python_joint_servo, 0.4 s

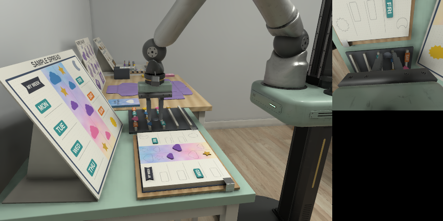R joints -27 45 -24 105 28 37 73, 546 72 61, 0 -1 -100, 100 4 0, 27. Torso joints 538. Base. Camera 602 855 356, -11 -94 -33, -99 12 1
arm.servo_j([-0.467, 0.783, -0.423, 1.827, 0.492, 0.642, 1.279])
arm.gripper.move(0.027)
torso.move(0.538)
base.move(0.000, 0.000, 0.000)

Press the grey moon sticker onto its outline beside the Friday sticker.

arm.servo_j([-0.558, 0.897, -0.424, 1.622, 0.494, 0.732, 1.428])
arm.gripper.move(0.023)
